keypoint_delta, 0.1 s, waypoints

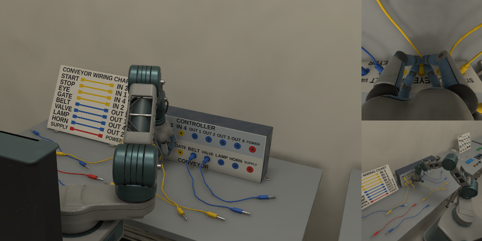R -38 772 1516, 13 96 26, -36 -20 91, 10, tips 0 -10 154, 12 0 155, 0 19 158, -19 0 158. Base. Camera 1625, 2 38 92, 100 -5 0

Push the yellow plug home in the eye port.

R504501510497498510504502492t500512493i478500486m500469481r533500480 B500500500
